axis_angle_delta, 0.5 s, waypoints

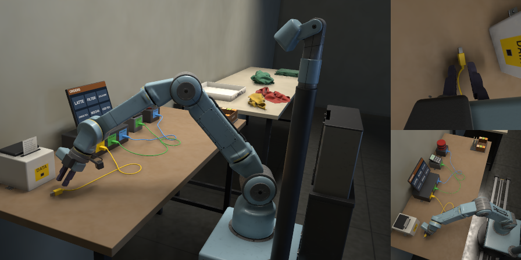R 634 281 50, 35 35 -87, 93 -24 28, 21. Base. Camera -112 1083 583, 34 -89 -31, -93 -37 6

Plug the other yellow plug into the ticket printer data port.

position: 0.2 0.6 -2.6; rotation: 0.02 -0.04 -1.00 1.3
